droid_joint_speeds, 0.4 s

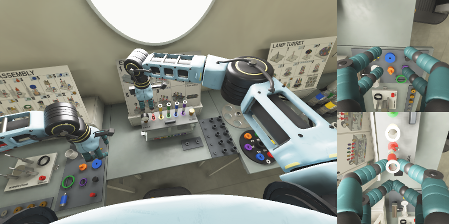R joints 88 0 -96 67 -90 84 61, 490 59 250, 0 0 -100, -99 -10 0, 7, tips 19 -12 130, 19 12 131, -19 5 128, -19 -5 128. L joints 106 76 -124 140 -102 75 -108, 317 244 220, 0 0 -100, -99 -12 0, 32, tips 19 24 131, 19 -24 131, -19 -24 131, -19 23 131. Torso joints 827. Base. Head -5 55. Camera 126 -4 716, 57 -5 -82, -9 -100 0

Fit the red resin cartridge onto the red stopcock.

[-0.06, -0.04, 0.00, -0.12, 0.04, 0.01, -0.09, 1.00, 0.000, 0.000, 0.000, 0.000, 0.000, -0.002, 0.000, 0.000, 0.000, 0.000, 0.000, 0.000, 0.00, 0.00, 0.00, 0.00, 0.00, 0.00, 0.00, 0.72, 0.000, 0.000, 0.000, 0.000, 0.000, 0.000, 0.000, 0.000, 0.000, 0.000, 0.000, 0.000, 0.000, 0.000, 0.000, 0.000, 0.00, 0.00]
